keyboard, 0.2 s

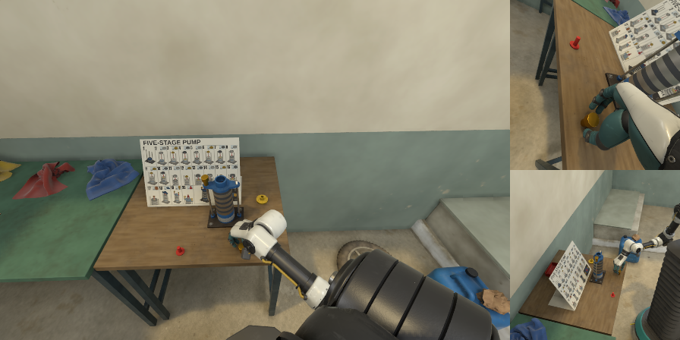R -50 717 406, 0 100 0, -84 0 55, 36, tips 15 21 124, 24 73 126, 6 73 125, -10 41 60, -22 40 54. Base. Head -42 41. Camera 756, 0 65 76, 100 0 0

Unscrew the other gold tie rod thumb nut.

> r9 x1 ring 0 0 2 little 0 0 2
